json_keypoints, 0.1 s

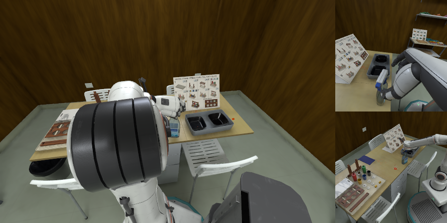R 163 -497 264, 0 -52 -86, -94 -28 17, 69, tips 21 5 176, 21 128 178, 9 62 106, -14 57 94, -31 56 84. Base. Head -68 39. Camera -29 76 754, 28 -72 -64, -93 -37 0
{"arm": {"points": [162.8, -434.9, 366.2, 205.1, -484.6, 256.2, 121.2, -509.6, 271.1], "thumb": [21.1, 4.9, 176.3], "index": [21.4, 128.1, 177.8], "middle": [8.7, 61.9, 106.0], "ring": [-13.8, 57.3, 93.7], "little": [-30.6, 55.6, 84.3]}, "base": [0.0, 0.0, 0.000], "head": [-1.194, 0.689]}

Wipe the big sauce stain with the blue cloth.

{"arm": {"points": [162.9, -435.0, 366.3, 217.9, -480.9, 254.0, 108.6, -513.5, 273.3], "thumb": [21.0, -10.0, 176.4], "index": [27.6, 140.2, 178.4], "middle": [6.1, 98.7, 163.3], "ring": [-16.8, 76.0, 146.3], "little": [-30.1, 59.5, 120.9]}, "base": [0.1, 0.0, 0.000], "head": [-1.192, 0.689]}
